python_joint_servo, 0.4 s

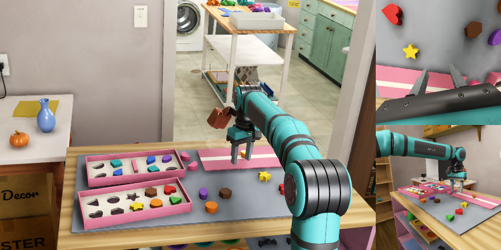R joints -5 11 87 1 82 -25, 765 70 84, 0 1 -100, -50 87 1, 50. Base. Camera -559 338 852, 90 -5 -44, -4 -100 4
arm.servo_j([-0.096, 0.184, 1.514, 0.010, 1.435, -0.430])
arm.gripper.move(0.050)
base.move(0.000, 0.000, 0.000)

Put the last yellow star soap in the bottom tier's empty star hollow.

arm.servo_j([0.015, 0.167, 1.568, 0.001, 1.400, -0.521])
